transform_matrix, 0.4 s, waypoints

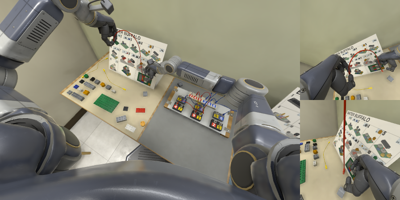R 563 79 141, -20 46 -86, 94 34 -4, 12, tips 18 28 106, 17 66 108, 6 43 74, -10 40 66, -21 39 60. L 550 218 376, 1 -6 -100, -99 14 -2, 1, tips 19 -34 107, 19 -55 108, 7 -45 63, -10 -43 56, -22 -42 51. Base. Camera 101 7 669, 49 5 -87, 9 -100 0
right matrix: -0.274 0.941 -0.197 0.563 0.821 0.336 0.462 0.079 0.501 -0.035 -0.865 0.141; gripper: 0.012; thumb: 0.018 0.028 0.106; index: 0.017 0.066 0.108; middle: 0.006 0.043 0.074; ring: -0.010 0.040 0.066; little: -0.021 0.039 0.060
left matrix: -0.145 -0.989 0.013 0.550 -0.988 0.144 -0.061 0.218 0.058 -0.022 -0.998 0.376; gripper: 0.001; thumb: 0.019 -0.034 0.107; index: 0.019 -0.055 0.108; middle: 0.007 -0.045 0.063; ring: -0.010 -0.043 0.056; little: -0.022 -0.042 0.051
base: 0.000 0.000 0.000

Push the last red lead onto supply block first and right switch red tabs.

right matrix: -0.274 0.941 -0.200 0.556 0.817 0.338 0.467 0.101 0.507 -0.036 -0.861 0.140; gripper: 0.013; thumb: 0.017 0.028 0.106; index: 0.017 0.067 0.108; middle: 0.006 0.044 0.074; ring: -0.010 0.041 0.066; little: -0.021 0.039 0.059
left matrix: -0.145 -0.989 0.013 0.550 -0.988 0.144 -0.061 0.218 0.059 -0.022 -0.998 0.376; gripper: 0.000; thumb: 0.020 -0.042 0.103; index: 0.020 -0.048 0.104; ring: -0.011 -0.042 0.056
